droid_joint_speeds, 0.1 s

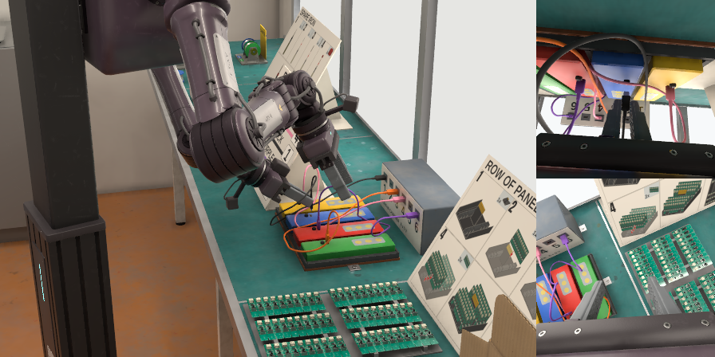R joints -18 48 -31 131 20 -84 68, 360 -255 216, 38 -28 -88, -60 -80 0, 60. L joints 31 21 -110 81 48 -43 -124, 421 -15 75, 79 -23 -58, 29 96 1, 11. Torso joints 885. Base. Camera -511 -1534 917, 44 80 -41, 87 -49 -1

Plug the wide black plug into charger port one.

[0.00, 0.00, 0.00, 0.00, 0.00, 0.00, 0.00, 0.46, -0.07, -0.08, 0.00, -0.20, -0.03, 0.09, 0.08, 1.00, 0.000, 0.000, 0.000, 0.00]
